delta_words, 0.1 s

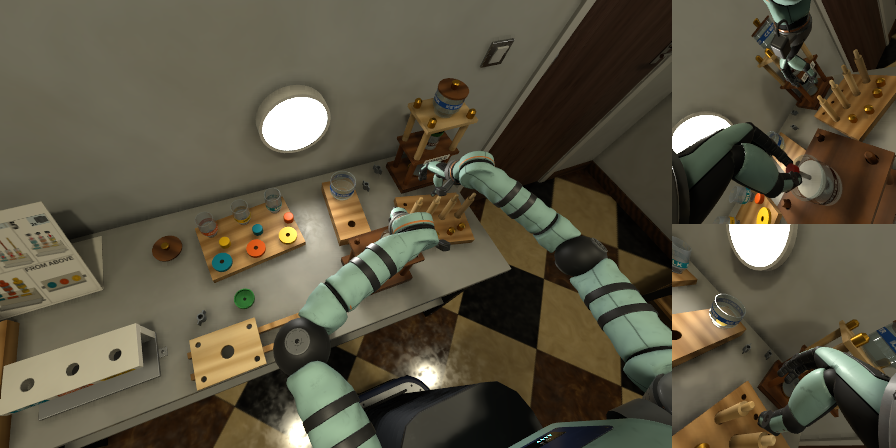R 327 732 559, 1 100 0, -36 1 93, 48, tips 13 9 104, 20 70 105, 5 70 105. L 198 693 376, 0 100 0, 2 0 -100, 3, tips 13 -27 104, 13 -49 105, 5 -37 55. Base. Camera 965, 6 87 49, 100 -7 0

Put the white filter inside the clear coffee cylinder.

R right 0 open 1t500500500i500500500m500500500 L down 16 close 3t501493498i501506498m500500500 B500500500
